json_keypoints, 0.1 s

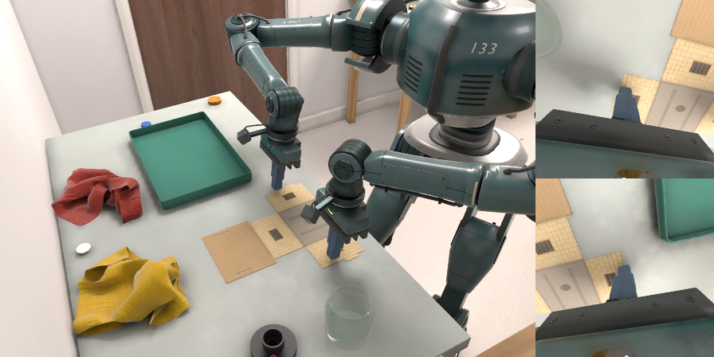R 374 -247 25, 12 -5 -99, -36 -93 1, 0. L 465 -16 26, 11 -5 -99, -36 -93 0, 0. Base. Camera 972 330 674, -56 -57 -61, -68 73 -5
{"right": {"points": [360.4, -240.5, 144.2, 378.0, -237.4, 25.1, 370.9, -256.1, 25.3]}, "left": {"points": [450.8, -10.2, 144.9, 461.0, -25.0, 25.9, 468.1, -6.3, 25.8]}, "base": [0.0, 0.0, 0.000]}

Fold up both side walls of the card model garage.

{"right": {"points": [377.1, -261.5, 148.8, 383.1, -253.8, 28.8, 375.8, -272.9, 28.9]}, "left": {"points": [478.0, -5.9, 148.7, 476.2, -16.2, 28.7, 483.5, 2.4, 28.7]}}
